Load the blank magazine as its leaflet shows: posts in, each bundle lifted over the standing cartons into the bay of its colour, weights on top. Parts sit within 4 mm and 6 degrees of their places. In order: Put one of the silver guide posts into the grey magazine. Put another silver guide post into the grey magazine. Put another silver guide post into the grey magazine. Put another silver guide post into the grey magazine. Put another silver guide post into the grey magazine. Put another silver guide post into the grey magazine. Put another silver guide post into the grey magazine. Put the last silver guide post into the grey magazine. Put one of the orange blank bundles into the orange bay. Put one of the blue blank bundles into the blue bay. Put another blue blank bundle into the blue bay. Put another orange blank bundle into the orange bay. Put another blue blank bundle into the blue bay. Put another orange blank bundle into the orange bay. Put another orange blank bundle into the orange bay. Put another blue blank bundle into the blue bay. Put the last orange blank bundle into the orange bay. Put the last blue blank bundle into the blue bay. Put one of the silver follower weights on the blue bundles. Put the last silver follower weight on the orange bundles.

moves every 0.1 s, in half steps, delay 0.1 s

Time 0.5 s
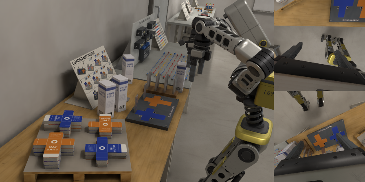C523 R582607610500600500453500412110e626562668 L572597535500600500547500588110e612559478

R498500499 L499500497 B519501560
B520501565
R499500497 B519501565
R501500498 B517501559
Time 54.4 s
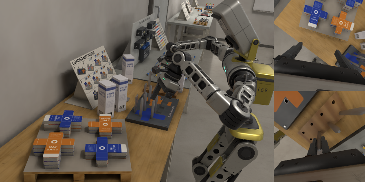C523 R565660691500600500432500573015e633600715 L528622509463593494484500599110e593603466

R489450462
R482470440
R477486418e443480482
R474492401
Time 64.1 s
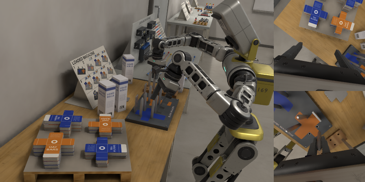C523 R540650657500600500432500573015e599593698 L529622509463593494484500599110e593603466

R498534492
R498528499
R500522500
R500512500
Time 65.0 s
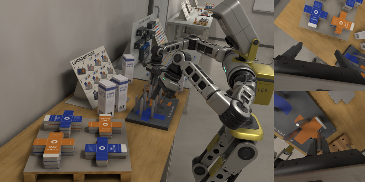C523 R539659654500600500431500573015e597596696 L528622509463593494484500599110e593603466

R500510500
R500510500
R500512500
R500512500
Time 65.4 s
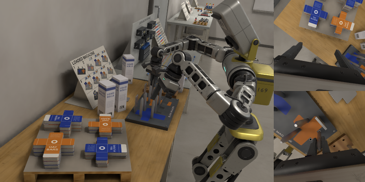C523 R539661654500600500431500573015e597597696 L528622509463593494484500599110e593603466

R500510500
R500510500
R500510500
R500510500
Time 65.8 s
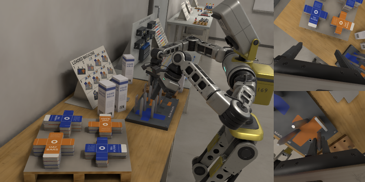C523 R539663654500600500431500573015e597599696 L528622509463593494484500599110e593603466

hold
hold
hold
R500500500500502500512
hold
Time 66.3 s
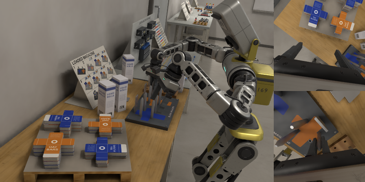C523 R539664654500600500431500573015e597599696 L528622509463593494484500599110e593603466

R500500500500500500500
hold
hold
hold
R502486501
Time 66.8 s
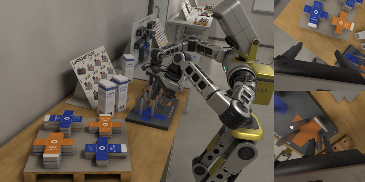C523 R539664654500600500432500573027e597599696 L528622509463593494484500599110e593603466

R502466501
R499444504
R499428509500500500509
R497432529
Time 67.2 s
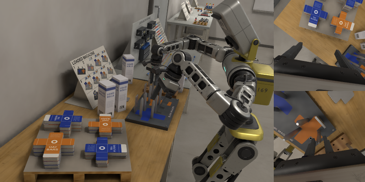C523 R539656654500600500432500573029e597596696 L528622509463593494484500599110e593603466

R496442550
R495452573e527476518
R495456588
R496462598
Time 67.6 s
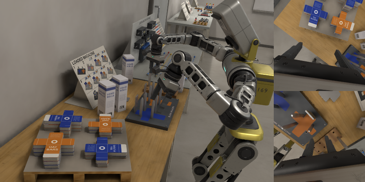C523 R538643667500600500432500573036e602591699 L528622509463593494484500599110e593603466

R495472599
R492484595
R493494587
R496500572
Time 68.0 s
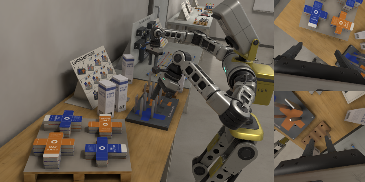C523 R537638688500600500432500573036e607590703 L528622509463593494484500599110e593603466

R498502554
R497512537
R497524522
R500536512
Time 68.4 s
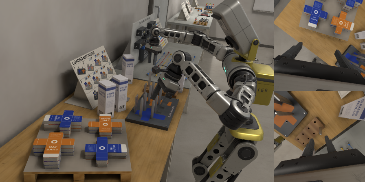C523 R537640699500600500432500573036e608591704 L529622509463593494484500599110e593603466

R499540504
R500534500
R500526500
R500514500
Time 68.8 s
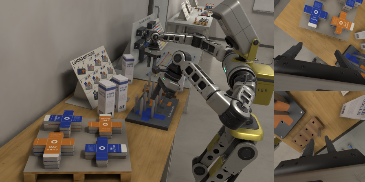C523 R536647700500600500432500573036e608594704 L528622509463593494484500599110e593603466

hold
hold
R500518500
R500540500
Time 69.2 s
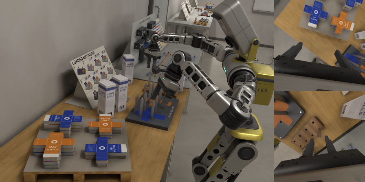C523 R536649700500600500432500573036e608595705 L529622509463593494484500599110e593603466

R500558500
R500564500
R500554500
R500536500
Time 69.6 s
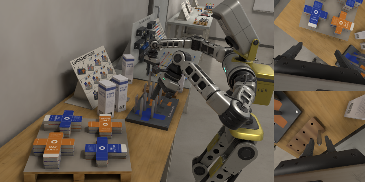C523 R537661700500600500432500573036e608599705 L528622509463593494484500599110e593604466

R500518500
R500506500
hold
R500500500500500500464
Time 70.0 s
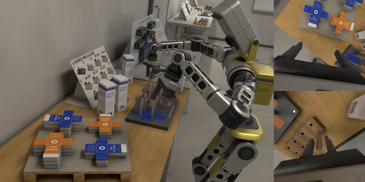C523 R536665700500600500432500573036e608601705 L528622509463593494484500599110e593603466

hold
hold
hold
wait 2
R500482500
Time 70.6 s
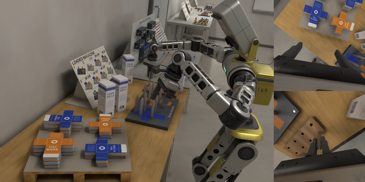C523 R536665700500600500432500573015e608601705 L528622509463593494484500599110e593604466

R501464498
R503446492e506474502
R507440483e506470502
R515452459
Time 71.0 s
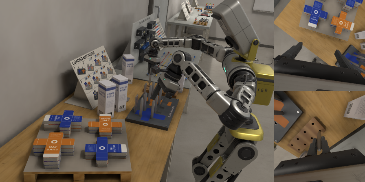C523 R537656699500600500432500573015e609598705 L528622509463593494484500599110e593604466

R524470434
R531484413
R535490399
R538494395
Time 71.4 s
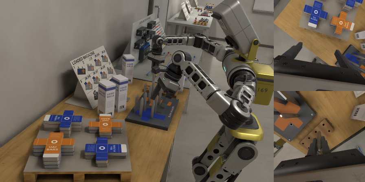C523 R542650683500600501432499573015e611595706 L529622509463593494484500599110e593603466

R538494395
R536494397e482488488
R534496405e474484481
R527508422
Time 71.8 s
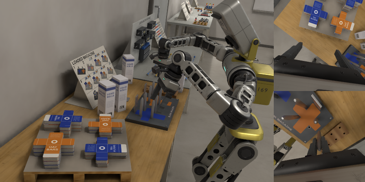C523 R550649660500600501432499573015e609593704 L528622509463593494484500599110e593603466

R521522442
R513532466
R505538484
R501534496
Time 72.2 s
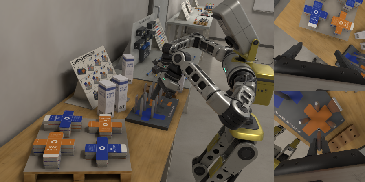C523 R554654649500600500432500573015e604593702 L528622509463593494484500599110e593604466

R498526499
R500514500
hold
hold
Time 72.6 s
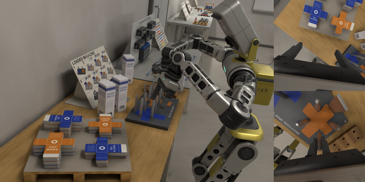C523 R554659649500600500432500573015e603596701 L528622509463593494484500599110e593604466

hold
R500502500
R499506502
R499510502
R500510500
R500510500
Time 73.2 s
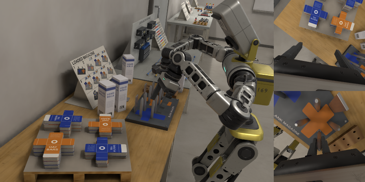C523 R554660649500600500432500573015e603596701 L528622509463593494484500599110e593604466

R500510500
R500510500
R500510500
R500512500
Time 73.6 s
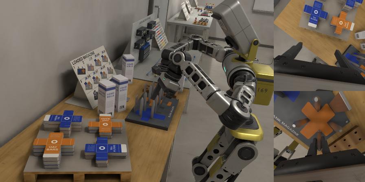C523 R554662649500600500432500573015e603598701 L528622509463593494484500599110e593604466

R500512500
R500508500
hold
hold
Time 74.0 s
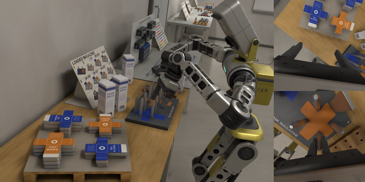C523 R554665649500600500432500573015e603599701 L528622509463593494484500599110e593604466

R500500500500500500512
hold
hold
hold
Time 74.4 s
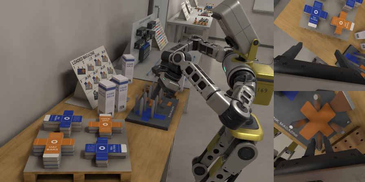C523 R554665649500600500432500573027e603599701 L528622509463593494484500599110e593604466

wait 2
R500484500 L499502502500494500461
R500464500500500500540 L496504502499488497500
R502442501500500500540 L492506504501480496500
R501432506500500500540 L488506507502470494500
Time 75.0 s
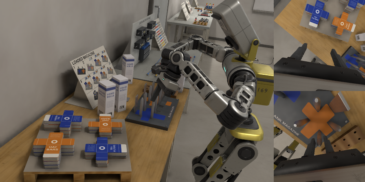C523 R554659649500600500432500573044e603597701 L528622509465593492477500597071e592604466

R503444517500504500540 L487508508502466494500
R506462530501508498540 L487510508502464494500e468498520
R513476554500514500512 L487510508504462493500e472486517
R518484579498520499500 L487508508503462495500e476482515
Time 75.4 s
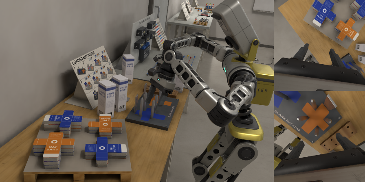C523 R555648654500600500435500576109e607593703 L525624511472595485453500588071e584604471

R522492598498524499500 L488510511503464495500
R523496606500526500500 L486510510506464494500
R526498610501528498500 L486510510506462494500
R526498610501528498500e538508511 L486510510505462496500e490456512
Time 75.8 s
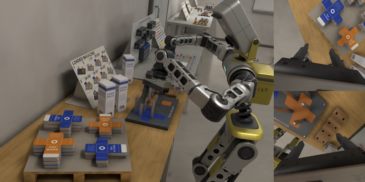C523 R560646676500600499450501587109e621594711 L522626513482597482430500571071e579602475

R525500607502528501500e561508516 L486510510505464496500e495446508
R526500603501526503500e556510513 L487508508507462497500e488466514
R520500590500522500500 L487510513507462497500e483480518
R515500572501518498500 L485510512507464497500e483486518
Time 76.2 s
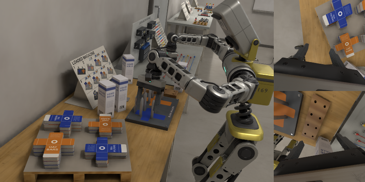C523 R566646699500600499469501595109e635596715 L519629516490598482413500548071e576595478

R512500551503512499500 L486510510507464497500e485494516
R508500532502508501500 L486508510507462497500
R503500517 L487510513508464498500
L485510512507464500500
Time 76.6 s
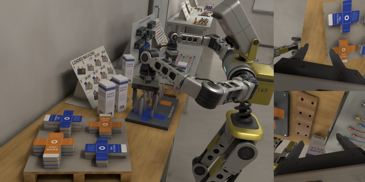C523 R568646709500600500477500597109e640597715 L516631518497599485402501522071e572594482

L485510512507464500500
L485510512507464500500
L484510513507462500500
L484508513506462502500
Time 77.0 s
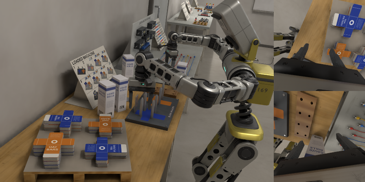C523 R568646709500600500477500597109e640597715 L513633521501600490400500494071e570595485

L484508513506464502500
L485510512508464503500
L485510512508464503500
L484508513507464504500
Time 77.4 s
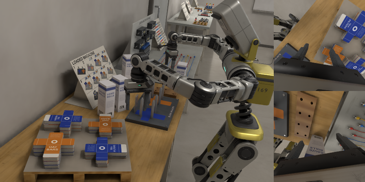C523 R568646709500600500477500597109e640597715 L510635524502600496406500466071e568596487

L482508512505462503500
L482510512505462503500
L482510512507464504500
L483510511506464506500
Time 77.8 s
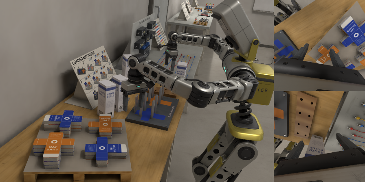C523 R568646709500600500477500597109e640597715 L506637527500600501420500441071e566597489

L482508512506464506500
L482508512506464506500
L481510511504462505500
L482510510504462505500
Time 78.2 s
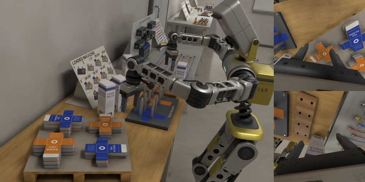C523 R568646709500600500477500597109e640597715 L502639529495600504439500421071e565598490

L482508510503464507500
L482508510503464507500
L482510512503464507500e496496507
L481510511502464508500
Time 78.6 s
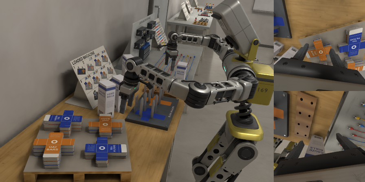C523 R568646709500600500477500597109e640597715 L498641531490599504464500407071e564599492

L482508510502462508500
L483508508502462508500
L483508508500466507500
L485510509501470506500
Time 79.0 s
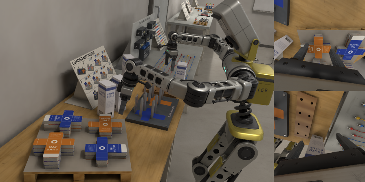C523 R568646709500600500477500597109e640597715 L494643533483598502491500400071e563599493

L488516507501476506500
L491526503499482504500
L494536501499488502500
L497542501500494500500
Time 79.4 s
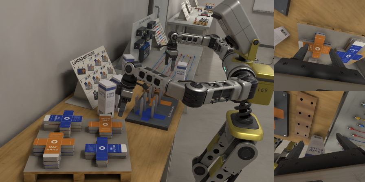C523 R568646709500600500477500597109e640597715 L491647535480598498508500400071e562600495

L499536502
L500528500
L500514500
hold
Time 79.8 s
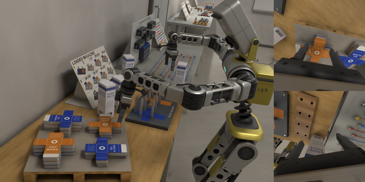C523 R568646709500600500477500597109e640597715 L491654535480598498510500400071e562603495

L500500500
hold
L500502500
L500512500500498500500
L500526500
L500540500
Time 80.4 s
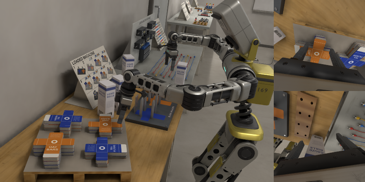C523 R568646709500600500477500597109e640597715 L491656535480598498511500401071e562604495

L500546500499500502500
L500538500
L500524500
L500512500
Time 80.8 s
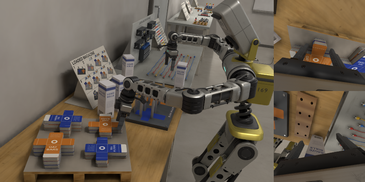C523 R568646709500600500477500597109e640597715 L491665535479598498511500401071e562608495

hold
hold
L500500500500500500460
hold
hold
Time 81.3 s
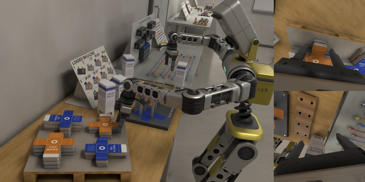C523 R568646709500600500477500597109e640597715 L491666535479598498511500401060e562608496

hold
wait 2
L500484500
L501464503500502500500
R500500500 L503436509500506500500
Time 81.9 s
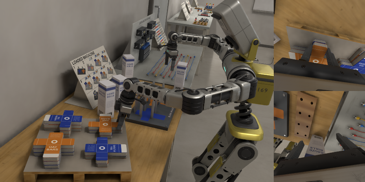C523 R568646709500600500477500597109e640597715 L491665535479598498511500401044e562608496

L508416517500512500500
L513402528502522501500
L518400538502530501500
L520404542500534500500
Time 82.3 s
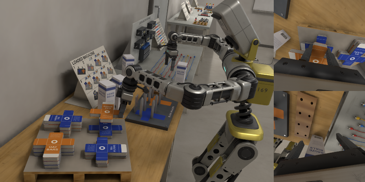C523 R568646709500600500477500597109e640597715 L493648538479598500501500400044e562601495

L523410549500536500500
L525422553499538502500
L528436556499538502500
L528454559500538500500
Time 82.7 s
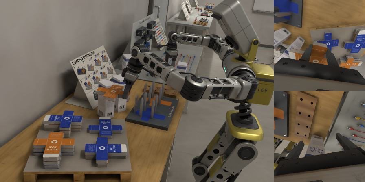C523 R568646709500600500477500597109e640597715 L498629549480598505474500404044e561594499

L530470563500538500500
L532484564500536500500
L533492567502536501500
L534498568502538501500
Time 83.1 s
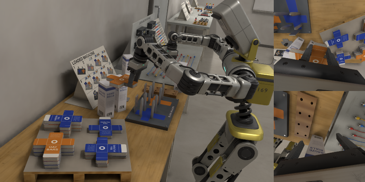C523 R568646709500600500477500597109e640597715 L505622562482598510447499415044e559591504

L534502568501538498500
L534504568501538498500
L533506567502536501500
L535510566502536501500
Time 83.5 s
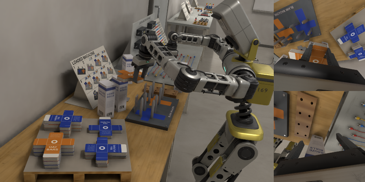C523 R568646709500600500477500597109e640597715 L512622577487598515425500434044e556591511

L535514566502538501500
L534516568502538501500
L533518567500538500500
L534520565500538500500
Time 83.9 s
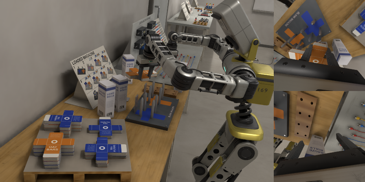C523 R568646709500600500477500597109e640597715 L520625592491598519409500458044e554592519

L535522566503536499500
L535522566503536499500
L534522565500538500500
L534522565500538500500
